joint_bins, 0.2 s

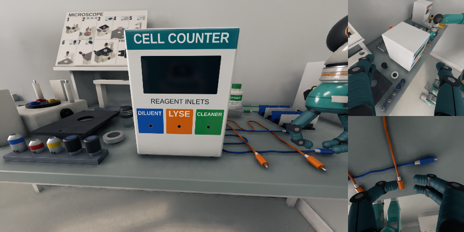R joints 64 75 -41 108 -96 94 -34, 453 -313 30, -9 1 -100, -17 -99 1, 29, tips 0 -24 130, 12 22 131, -12 22 131. L joints 12 99 50 123 -54 61 -97, 411 219 381, 46 -67 -58, -82 -57 0, 126, tips 0 75 145, 12 -74 147, -12 -74 147. Torso joints 407. Base. Camera 192 4 197, 94 5 -33, 5 -100 0

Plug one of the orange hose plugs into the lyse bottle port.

127 128 128 132 126 127 129 58 128 128 128 128 128 128 128 128 128 128 128 128 128 128 128 128 255 128 128 128 128 128 128 128 128 128 128 128 128 128
